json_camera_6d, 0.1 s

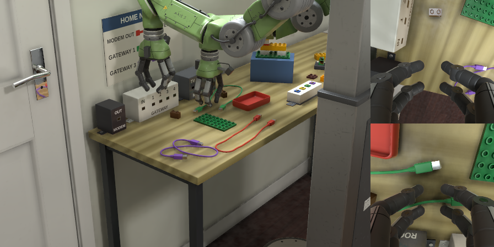R 80 -80 1924, 0 90 43, -56 36 -75, 24, tips 18 -20 147, 18 20 147, -18 20 147, -18 -20 146. L -89 -115 1716, 2 91 41, 89 17 -42, 24, tips 18 20 146, 18 -20 147, -18 -20 147, -18 20 147. Base. Camera 756, -2 -91 -42
{"right": {"position": [0.080, -0.080, 1.924], "rotation": [0.829, 0.241, -0.505, -0.559, 0.356, -0.749], "gripper": 0.024, "thumb": [0.018, -0.020, 0.147], "index": [0.018, 0.020, 0.147], "middle": [-0.018, 0.020, 0.147], "ring": [-0.018, -0.020, 0.146]}, "left": {"position": [-0.089, -0.115, 1.716], "rotation": [0.456, -0.378, 0.806, 0.890, 0.172, -0.423], "gripper": 0.024, "thumb": [0.018, 0.020, 0.146], "index": [0.018, -0.020, 0.147], "middle": [-0.018, -0.020, 0.147], "ring": [-0.018, 0.020, 0.147]}, "base": [0.000, 0.000, 0.000]}

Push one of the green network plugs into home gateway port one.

{"right": {"position": [0.089, -0.108, 1.919], "rotation": [0.914, 0.169, -0.368, -0.405, 0.395, -0.824], "gripper": 0.024, "thumb": [0.018, -0.020, 0.147], "index": [0.018, 0.020, 0.147], "middle": [-0.018, 0.021, 0.147], "ring": [-0.018, -0.021, 0.146]}, "left": {"position": [-0.073, -0.115, 1.736], "rotation": [0.481, -0.373, 0.793, 0.877, 0.182, -0.446], "gripper": 0.024, "thumb": [0.018, 0.021, 0.147], "index": [0.018, -0.020, 0.147], "middle": [-0.018, -0.020, 0.147], "ring": [-0.018, 0.020, 0.147]}, "base": [0.000, 0.000, 0.000]}
